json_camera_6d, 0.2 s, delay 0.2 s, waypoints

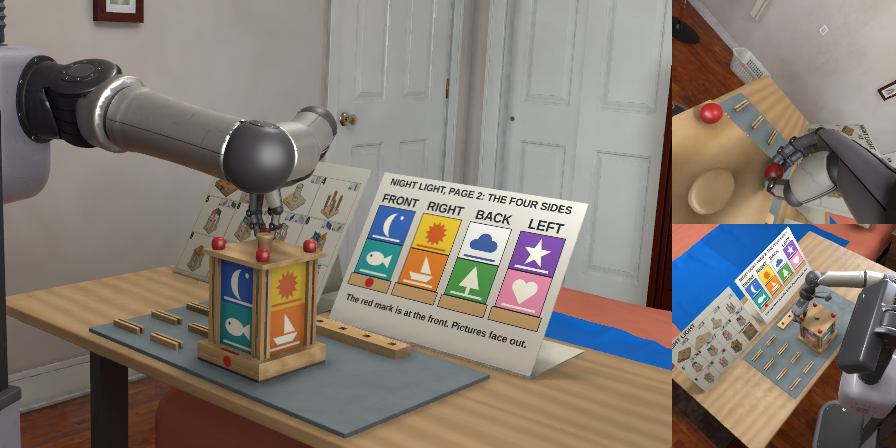R -114 11 1561, -4 98 20, -66 -18 73, 14, tips 12 24 104, 20 51 105, 5 50 105, -8 36 47. Base. Camera 526, 4 -98 -20
{"arm": {"position": [-0.114, 0.011, 1.561], "rotation": [-0.747, 0.102, -0.657, -0.664, -0.175, 0.727], "gripper": 0.014, "thumb": [0.012, 0.024, 0.104], "index": [0.020, 0.051, 0.105], "middle": [0.005, 0.050, 0.105], "ring": [-0.008, 0.036, 0.047]}, "base": [0.000, 0.000, 0.000]}

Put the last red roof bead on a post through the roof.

{"arm": {"position": [-0.114, 0.009, 1.560], "rotation": [-0.742, 0.097, -0.664, -0.669, -0.171, 0.723], "gripper": 0.016, "thumb": [0.012, 0.022, 0.104], "index": [0.020, 0.052, 0.105], "middle": [0.005, 0.052, 0.105], "ring": [-0.008, 0.035, 0.047]}, "base": [0.001, 0.000, 0.000]}
